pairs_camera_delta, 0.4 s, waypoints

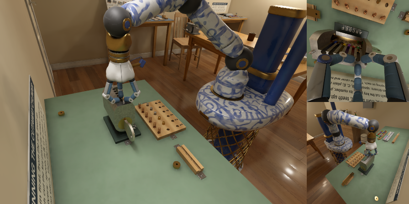R -110 -6 602, -7 81 58, 25 57 -78, 17, tips 0 -17 132, 14 8 132, -14 8 132. Base. Camera 514, 7 -81 -58

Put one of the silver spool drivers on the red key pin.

position x=+2 y=-7 z=-5 grip=+1 thumb thumb_x=+0 thumb_y=+0 thumb_z=+0 index index_x=+0 index_y=+0 index_z=+0 middle middle_x=+0 middle_y=+0 middle_z=+0 | base forward=+0 left=+0 turn_left=+0.0
